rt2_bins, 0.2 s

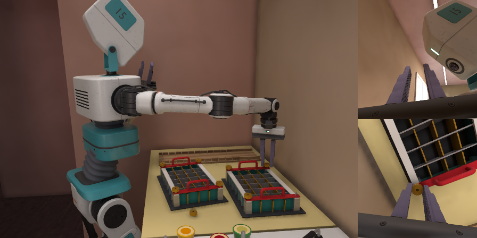R 566 -448 897, 0 0 -100, -47 89 0, 25. L 233 -27 1330, -14 -65 74, -92 36 14, 30. Base. Camera -396 -1131 1347, 57 79 -21, 81 -59 -3

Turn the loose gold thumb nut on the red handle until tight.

0 128 128 128 128 128 168 185 128 128 128 128 128 128 195 128 128 128
